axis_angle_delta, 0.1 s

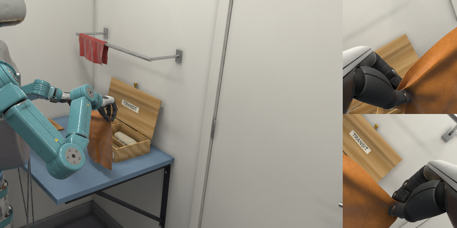R 458 -66 1099, 33 18 -93, 81 44 37, 0, tips 15 40 125, 22 49 125, 3 47 125. L 410 121 1050, 45 -18 -88, -88 -24 -40, 0, tips 14 -39 125, 20 -49 125, 5 -48 126. Base. Camera -52 -1382 1675, 49 80 -36, 87 -49 9

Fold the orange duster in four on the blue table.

right position: -0.1 -0.5 -0.8; rotation: 0.00 0.00 -1.00 3.5; thumb: 0.2 1.9 -0.7; index: -0.2 -1.2 -0.5; middle: 0.1 -0.6 -0.2
left position: 0.0 -0.2 0.6; rotation: 0.95 0.30 0.11 4.5; gripper: 0.0; thumb: 0.2 -1.9 -0.7; index: 0.0 1.2 -0.5; middle: 0.0 0.6 -0.3
base: 0.0 0.0 0.0
